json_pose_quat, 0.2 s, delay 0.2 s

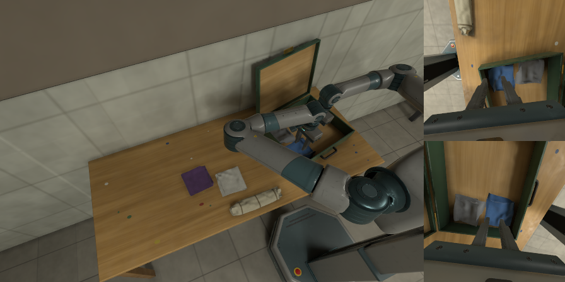R 504 -3 171, -3 12 -99, -98 -19 1, 28. L 435 90 198, -1 -9 -100, 99 14 -3, 40. Base. Camera 32 684 1168, 52 -16 -84, -36 -93 -4
{"right": {"position": [0.504, -0.003, 0.171], "rotation": [0.035, -0.769, 0.637, 0.050], "gripper": 0.028}, "left": {"position": [0.435, 0.090, 0.198], "rotation": [0.024, 0.654, 0.755, -0.038], "gripper": 0.040}, "base": [0.000, 0.000, 0.000]}

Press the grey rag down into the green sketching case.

{"right": {"position": [0.571, 0.023, 0.133], "rotation": [0.029, -0.770, 0.637, 0.007], "gripper": 0.018}, "left": {"position": [0.424, 0.132, 0.208], "rotation": [0.016, 0.680, 0.733, -0.019], "gripper": 0.043}}
